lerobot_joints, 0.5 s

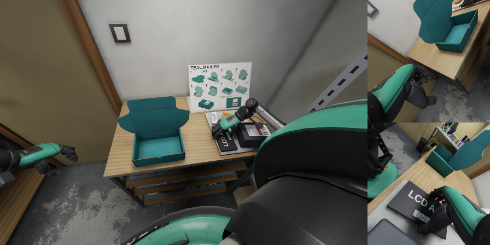R joints -6 49 11 79 87 -82 -91, 352 -449 845, 1 0 -100, 33 94 0, 84, tips 15 -2 124, 21 97 126, 4 97 125, -12 97 121, -28 94 107. L joints 19 50 -19 105 70 -69 -27, 464 242 962, -1 1 -100, -65 76 1, 44, tips 15 -17 125, 21 -76 126, 4 -76 125, -13 -77 121, -28 -79 109. Torso joints 361. Base. Head -29 46. Camera 83 -38 1418, 59 -33 -73, -48 -88 1
{"right_j1.pos": -5.5, "right_j2.pos": 49.0, "right_j3.pos": 10.5, "right_j4.pos": 79.0, "right_j5.pos": 87.3, "right_j6.pos": -82.2, "right_j7.pos": -90.7, "right_grip.pos": 88, "right_thumb_x.pos": 15.1, "right_thumb_y.pos": -1.9, "right_thumb_z.pos": 124.5, "right_index_x.pos": 20.7, "right_index_y.pos": 97.3, "right_index_z.pos": 125.9, "right_middle_x.pos": 3.9, "right_middle_y.pos": 97.3, "right_middle_z.pos": 125.2, "right_ring_x.pos": -12.5, "right_ring_y.pos": 96.7, "right_ring_z.pos": 121.5, "right_little_x.pos": -27.6, "right_little_y.pos": 93.7, "right_little_z.pos": 107.4, "left_j1.pos": 19.4, "left_j2.pos": 50.4, "left_j3.pos": -19.1, "left_j4.pos": 104.8, "left_j5.pos": 70.3, "left_j6.pos": -69.1, "left_j7.pos": -27.0, "left_grip.pos": 46, "left_thumb_x.pos": 14.9, "left_thumb_y.pos": -17.4, "left_thumb_z.pos": 124.5, "left_index_x.pos": 21.5, "left_index_y.pos": -76.2, "left_index_z.pos": 125.6, "left_middle_x.pos": 3.9, "left_middle_y.pos": -76.3, "left_middle_z.pos": 125.5, "left_ring_x.pos": -12.7, "left_ring_y.pos": -77.4, "left_ring_z.pos": 121.3, "left_little_x.pos": -27.7, "left_little_y.pos": -78.7, "left_little_z.pos": 109.5, "t1.pos": 360.6, "forward.pos": 0.0, "left.pos": 0.0, "turn_left.pos": 0.0, "pan.pos": -28.6, "tilt.pos": 45.8}

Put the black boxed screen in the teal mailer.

{"right_j1.pos": -7.2, "right_j2.pos": 50.4, "right_j3.pos": 13.0, "right_j4.pos": 82.4, "right_j5.pos": 88.4, "right_j6.pos": -83.7, "right_j7.pos": -88.0, "right_grip.pos": 71, "right_thumb_x.pos": 15.1, "right_thumb_y.pos": 12.7, "right_thumb_z.pos": 125.5, "right_index_x.pos": 20.7, "right_index_y.pos": 92.5, "right_index_z.pos": 126.7, "right_middle_x.pos": 4.0, "right_middle_y.pos": 91.6, "right_middle_z.pos": 125.0, "right_ring_x.pos": -12.4, "right_ring_y.pos": 94.8, "right_ring_z.pos": 121.6, "right_little_x.pos": -27.7, "right_little_y.pos": 94.1, "right_little_z.pos": 108.0, "left_j1.pos": 19.4, "left_j2.pos": 50.5, "left_j3.pos": -19.0, "left_j4.pos": 104.8, "left_j5.pos": 70.3, "left_j6.pos": -69.0, "left_j7.pos": -27.0, "left_grip.pos": 46, "left_thumb_x.pos": 15.1, "left_thumb_y.pos": -17.2, "left_thumb_z.pos": 124.5, "left_index_x.pos": 21.5, "left_index_y.pos": -76.3, "left_index_z.pos": 125.6, "left_middle_x.pos": 3.9, "left_middle_y.pos": -76.4, "left_middle_z.pos": 125.5, "left_ring_x.pos": -12.7, "left_ring_y.pos": -77.5, "left_ring_z.pos": 121.3, "left_little_x.pos": -27.8, "left_little_y.pos": -78.9, "left_little_z.pos": 109.5, "t1.pos": 360.6, "forward.pos": 0.0, "left.pos": 0.0, "turn_left.pos": 0.0, "pan.pos": -28.5, "tilt.pos": 45.8}
